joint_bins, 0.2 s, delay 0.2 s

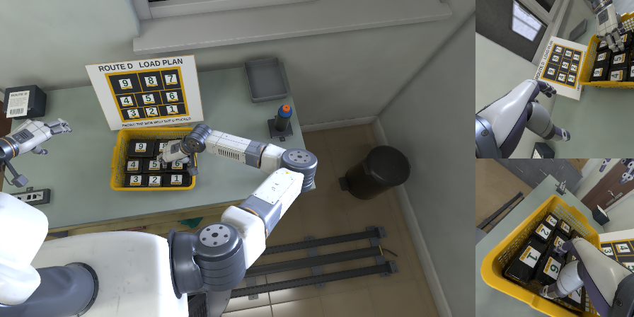R joints 49 46 -80 104 78 -44 -33, 435 -92 44, 0 0 -100, 14 99 0, 81, tips 16 1 125, 23 97 127, 7 96 125, -10 43 56, -22 41 51. L joints 88 79 -104 125 60 -29 6, 500 252 233, 34 2 -94, -61 76 -21, 86, tips 15 3 124, 24 -97 126, 6 -97 126, -10 -40 66, -22 -39 60. Torso joints 818. Base. Camera 46 -255 1052, 35 -6 -93, -15 -99 1

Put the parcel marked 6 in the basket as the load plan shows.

132 131 131 136 128 122 134 229 127 124 128 128 130 127 128 130 128 128 128 131 128 127 130 128 128 128 128 128 128 128 227 128 128 128 128 128 128 128 128 128 128 128 128 128 128 128 128 128 128 128
